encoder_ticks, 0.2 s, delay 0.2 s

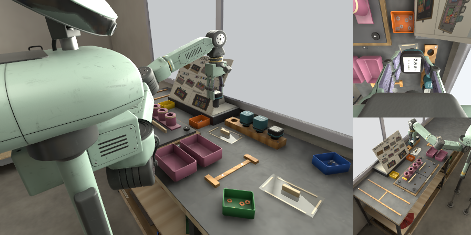R joints -62 110 78 68 76 108 80, 756 253 186, 1 0 -100, 100 -1 1, 51. Torso joints 582. Base. Camera 96 -447 514, 48 77 -42, 83 -55 -7
1343,3298,2930,2821,2909,3275,2961,51,582,0,0,2048

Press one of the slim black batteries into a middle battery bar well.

1200,3298,2897,2848,2906,3304,3066,42,582,0,0,2048
